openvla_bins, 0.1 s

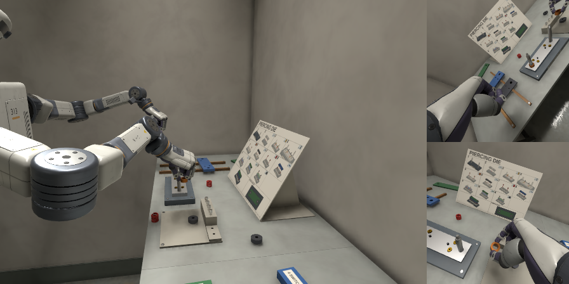R -98 117 876, -2 82 57, 99 -7 14, 9, tips 15 30 124, 16 64 125, 7 44 64, -10 42 58, -22 41 52. L -264 -36 1288, 0 98 22, -98 -4 18, 0, tips 35 -65 102, 21 -42 64, 5 -40 64, -10 -38 58, -22 -38 55. Base. Camera 1209, 0 -98 -22

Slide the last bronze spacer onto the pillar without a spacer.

123 119 142 128 128 128 0 128 129 127 128 128 128 128 128 128 128 128 128 128 128 128 128 128 128 128 128 128 0 128 128 128 128 128 128 128 128 128 128 128 128 128 128 128 128 128 128
